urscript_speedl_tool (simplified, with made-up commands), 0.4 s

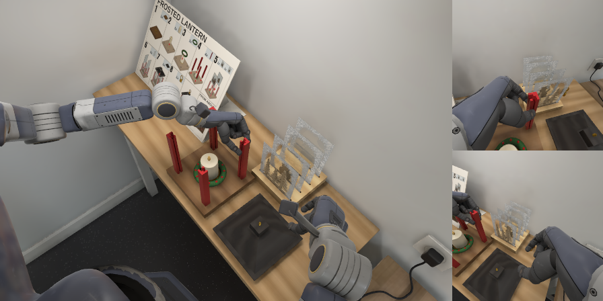R 160 667 273, -32 91 28, 65 0 76, 19, tips 15 23 124, 15 71 126, 6 43 74, -10 40 66, -21 39 59. L 47 729 492, 43 77 -47, -75 1 -66, 3, tips 15 -35 124, 15 -61 125, 7 -45 63, -10 -43 56, -22 -42 51. Base. Camera 900, 1 83 55, 100 -1 0

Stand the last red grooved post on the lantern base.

right: speedl(in_tool([0.000, 0.000, 0.000, 0.00, 0.00, 0.00]), a=5)
right: rq_move(203)
right: set_thumb([0.000, 0.000, 0.000])
right: set_index([0.000, 0.000, 0.000])
right: set_middle([0.000, 0.000, 0.000])
right: set_ring([0.000, 0.000, 0.000])
right: set_little([0.000, 0.000, 0.000])
left: speedl(in_tool([0.004, 0.001, -0.007, 0.00, 0.00, 0.00]), a=5)
left: rq_move(237)
left: set_thumb([-0.008, 0.074, 0.028])
left: set_index([-0.013, -0.075, 0.030])
left: set_middle([0.000, 0.000, 0.000])
left: set_ring([0.000, 0.000, 0.000])
left: set_little([0.000, 0.000, 0.000])
set_base([0.000, 0.000, 0.000])
